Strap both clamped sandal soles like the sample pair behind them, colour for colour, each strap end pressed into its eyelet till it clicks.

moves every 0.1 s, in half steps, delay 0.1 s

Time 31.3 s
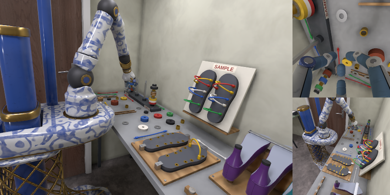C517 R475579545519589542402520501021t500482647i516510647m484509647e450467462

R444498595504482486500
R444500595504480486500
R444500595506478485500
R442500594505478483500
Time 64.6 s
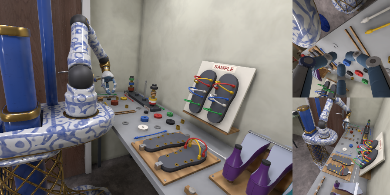C517 R443581515531577444561529574021t500482647i516509647m484510647e407482487

R469514528472458528500
R472518526472458528500e497538534
R476522525471460531500e498540533
R480526519471460531500
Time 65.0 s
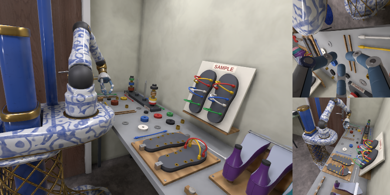C517 R436584521534571438528555579021t500482647i516509647m484510647e406490494

R484532515470462532500
R487536513471462531500
R489542512470464532500
R491546508473466530500
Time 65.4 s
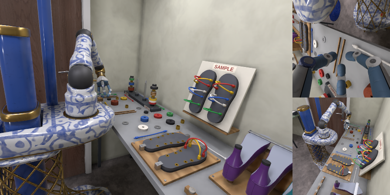C517 R433591524536565433493573568021t500482647i516509647m484510647e407498500

R495552504477472526500
R497554500487484516500
R500552500
R500532500
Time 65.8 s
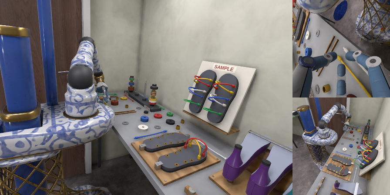C517 R432601525537561430471579554021t500482647i516509647m484510647e409508506

R500512500
hold
hold
R500472500
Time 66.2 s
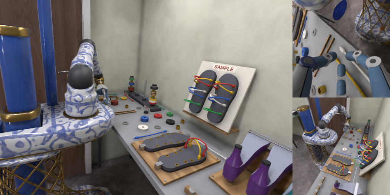C517 R432604525537562431471579554021t500482647i516509647m484510647e409511508

R500446500
R500428500
R500424500
R502432499
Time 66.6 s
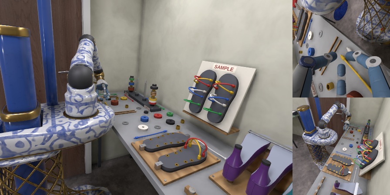C517 R432593525537562431471578555021t500482647i516509647m484510647e410505505

R500446497
R500468500
hold
hold
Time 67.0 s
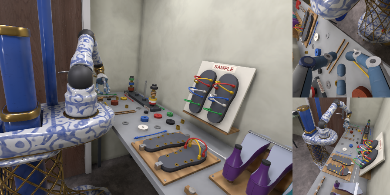C517 R432584525537562431471578555021t500482647i516509647m484510647e411498501

hold
R502494499
R502496499
R502528499e490518510
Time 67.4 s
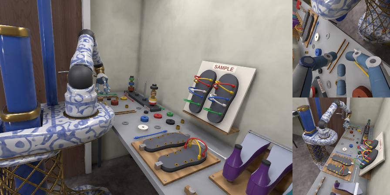C517 R432583525537562431471579555021t500482647i516509647m484510647e411498501

R500566500
R498580501
R500574500
R502560499500498500500
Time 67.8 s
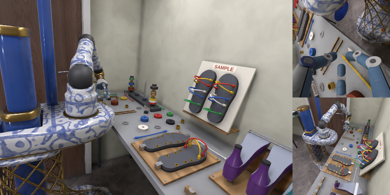C517 R432596525537561430471579554021t500482647i516509647m484510647e409505505

R500550500
R500528500
hold
hold
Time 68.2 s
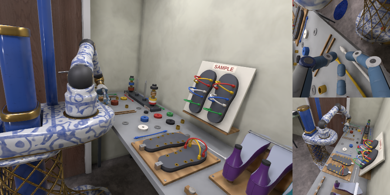C517 R432604525538561430471579554021t500482647i516509647m484510647e409511508

hold
R504508492
R510518484
R512524480
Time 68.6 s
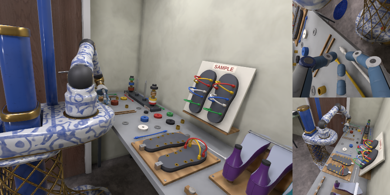C517 R433605524538561431471579554021t500482647i516509647m484510647e409511508

R512526483
R510524484
R507520486
R504512492
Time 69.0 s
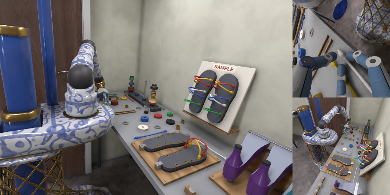C517 R435610520538561431471579554021t500482647i516509647m484510647e409512508

Rm500499500
R500500500501502502500
Rm501501500
hold
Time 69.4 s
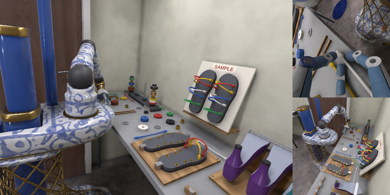C517 R435611520537562431471579555021t500482647i516509647m484508647e410512508

hold
hold
Rm501502500
R502502499t500503500i498499500m503500500
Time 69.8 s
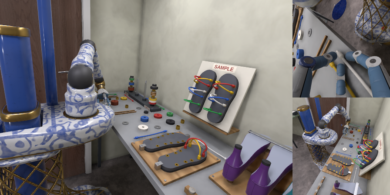C517 R435611520537562431471579555021t500482647i516509647m484508647e410512508

Rt500506500i495497500m505498500
R502504499
R500504500t500506500i495497500m505498500
R500504500t500506500i495497500m505498500
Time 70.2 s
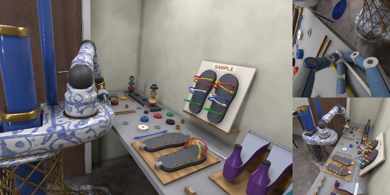C517 R435612520537562431471579555011t500487647i512507647m488506647e410513508

Rt500506500i495498500m505498500
R500502500t500506500i495498500m505498500
R500502500t500506499i494498499m506498499
R502498499t500507499i493497499m507497499
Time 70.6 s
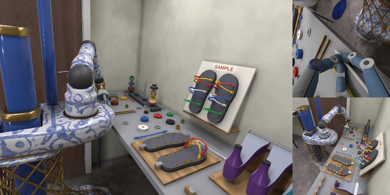C517 R435612520537562431471579555002t500493648i509504648m491504648e410513509

R502474499i492497499m508497499
R503442497t500508496i488495494m512495494
R506414492503500500500t500522486i470484477m530484477
R515398487504500502500t500533473i458477456m542477456e507416455
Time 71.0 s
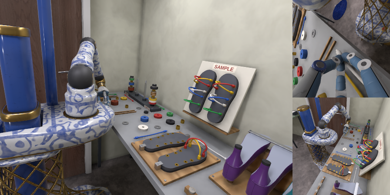C517 R436605519537562431471578555000t500497647i509504649m491504649e410509507

R534396478511500507500t500537469i455475448m545475448e519402441
R552402468519500510500t500536469
R572422459522500511500t500535470m544474449
R587440455523502512500
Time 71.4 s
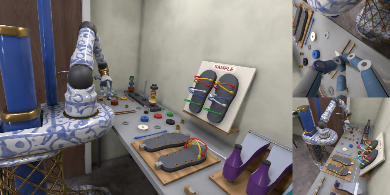C517 R444584514533571438466570563000t500499646i507505649m493505649e414489495

R594458451520502512500
R599468445520500512500
R596478437518500509500
R591484434518500509500
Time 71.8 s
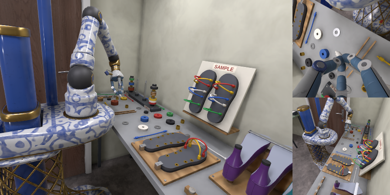C517 R463577504526583450461556573000t500499646i507505649m493505649e426473479

R590488429516500507500
R587490426515500506500
R586492422514502507500
R583494419514502507500
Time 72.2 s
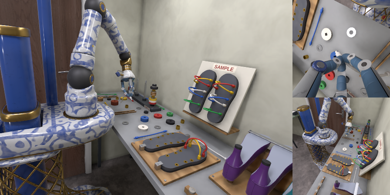C517 R481575489521589460459545579000t500499646i507505649m493505649e434465464

R579494417512500505500
R577494414512500505500
R574496414512500505500
R574496411511500504500
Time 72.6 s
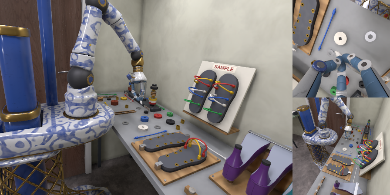C517 R497574471515594469457534584000t500499646i507505649m493505649e439462453

R573496409511500504500
R572498408511500504500e525502490
R569500407511500507500
R567498409511500507500
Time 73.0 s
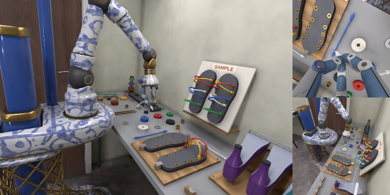C517 R512574452511597478456525586000t500499646i507505649m493505649e444462448

R569498405512500505500
R566498404512500505500
R562500403514500507500
R560500402515500506500
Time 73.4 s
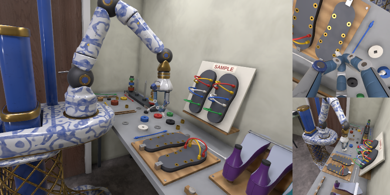C517 R525574433506599487455514588000t500499646i507505649m493505649e454464446

R557500396516500507500
R553500394518500509500
R549504393520500509500e582542451
R545506391524502511500e584552439
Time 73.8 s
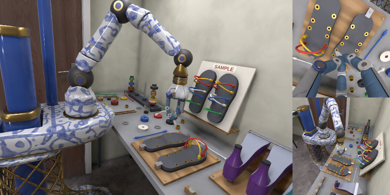C517 R537574412499600499455500589000t500499646i507505649m493505649e469470440

R541516392529502513500e588568421
R536530396533502515500e588586402
R528552415534500516500
R523570440530500514500
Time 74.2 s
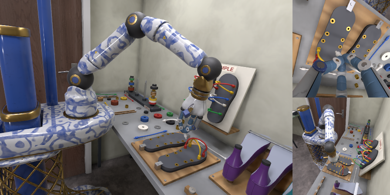C517 R545578391489597521458476587000t500499646i507505649m493505649e488484424

R513572466519500508500
R507562486
R502536499502500499500
R500514500
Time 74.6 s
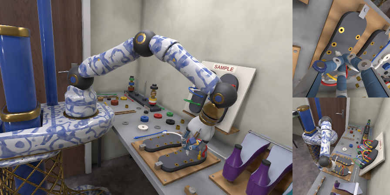C517 R547592385483593532459464584000t500500646i507505649m493505649e498500410

hold
hold
hold
hold
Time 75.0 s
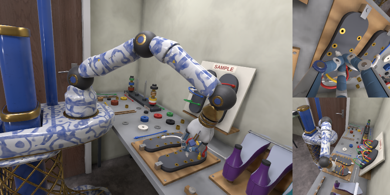C517 R547592385484593533459464584000t500500646i507505649m493505649e498501410

hold
hold
hold
hold
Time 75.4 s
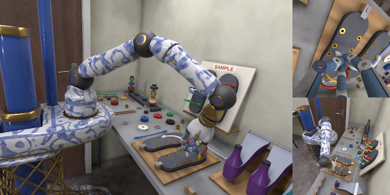C517 R547592385484593532459464584000t500500646i507505649m493505649e498501410

R503508495506500508500
R505518491511498517500
R504524489514498520500
R502522490512498518500
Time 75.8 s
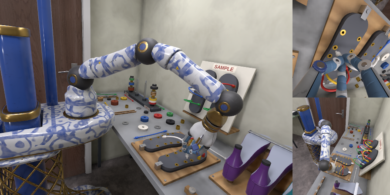C517 R548595384477590537461457581000t500500646i507505649m493505649e500507407

R500518497509500511500
R501516504
R500512510
R501510507
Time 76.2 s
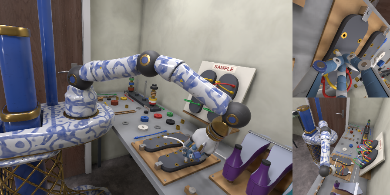C517 R548598384471586541464450579000t500500646i507505649m493505649e503518402

R500512503
R500514500499500498500
R502512499488500492500t500533471
R502508499476500483500t500531473i457473451m543473451
